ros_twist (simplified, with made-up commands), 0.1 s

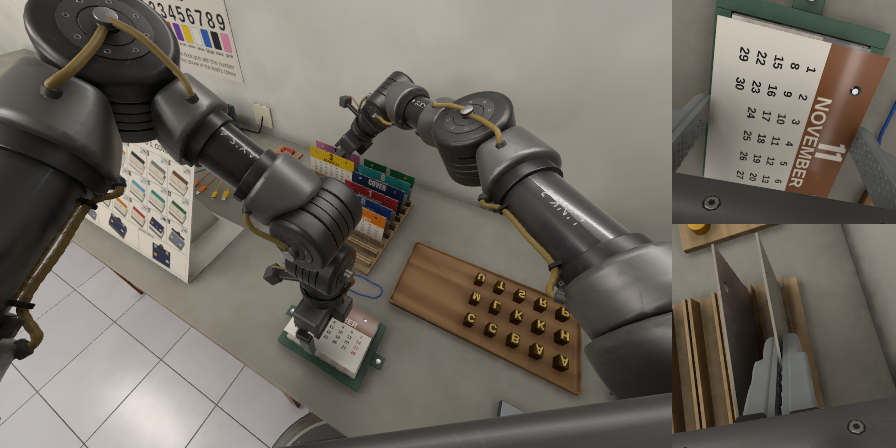R 807 -90 93, 37 43 -82, 77 -64 2, 1. L 330 -12 64, 0 -1 -100, 81 -59 0, 104. Base. Head -6 50. Camera 127 -8 584, 64 -7 -76, -11 -99 0

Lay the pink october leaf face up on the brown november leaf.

right_twist: {linear: {x: 0.000, y: 0.000, z: 0.000}, angular: {x: 0.00, y: 0.00, z: 0.00}}
right_gripper: {position: 0.000}
left_twist: {linear: {x: 0.001, y: -0.008, z: -0.064}, angular: {x: 0.00, y: 0.00, z: 0.00}}
left_gripper: {position: 0.098}
cmd_vel: {linear: {x: 0.000, y: 0.000}, angular: {z: 0.00}}
head: {pan: 0.00, tilt: 0.00}
